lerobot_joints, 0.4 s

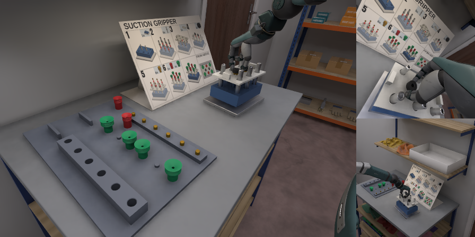R joints 17 7 114 22 0, 558 -134 138, 0 0 -100, 96 -29 0, 16, tips 16 25 124, 15 66 125, 6 45 70. Torso joints 480. Base. Camera 224 507 365, 57 -62 -54, -71 -70 5
{"j1.pos": 16.8, "j2.pos": 7.0, "j3.pos": 113.9, "j4.pos": 22.2, "j5.pos": -0.1, "grip.pos": 16, "thumb_x.pos": 15.6, "thumb_y.pos": 25.1, "thumb_z.pos": 124.1, "index_x.pos": 15.4, "index_y.pos": 66.4, "index_z.pos": 124.5, "middle_x.pos": 6.5, "middle_y.pos": 45.1, "middle_z.pos": 69.7, "t1.pos": 480.0, "forward.pos": 0.0, "left.pos": 0.0, "turn_left.pos": 0.0}

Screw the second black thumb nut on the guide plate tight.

{"j1.pos": 16.8, "j2.pos": 7.0, "j3.pos": 113.9, "j4.pos": 22.2, "j5.pos": -0.1, "grip.pos": 8, "thumb_x.pos": -0.8, "thumb_y.pos": 31.4, "thumb_z.pos": 124.3, "index_x.pos": 31.7, "index_y.pos": 61.1, "index_z.pos": 124.8, "middle_x.pos": 6.4, "middle_y.pos": 45.1, "middle_z.pos": 68.9, "t1.pos": 480.0, "forward.pos": 0.0, "left.pos": 0.0, "turn_left.pos": 0.0}
